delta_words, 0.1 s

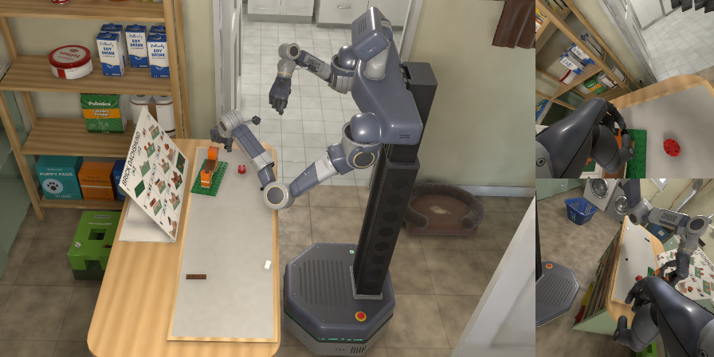R 111 1247 1770, 0 100 0, -27 0 -96, 12, tips 17 28 106, 17 67 108, 6 44 74, -10 40 66, -21 39 59. L -105 1284 1571, 1 100 0, 37 0 -93, 4, tips 18 -33 107, 18 -59 108, 6 -44 64, -10 -42 58, -21 -41 52. Base. Camera 2253, 3 67 74, 100 -4 0

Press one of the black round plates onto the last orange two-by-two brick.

R away 1 tipaway 0 open 1t500500500i500500499m500499500r500500499l500500500 L left 29 up 16 near 1 cw 2 close 4t500497498i501504498m500500500r500500500l500500500 B500500500
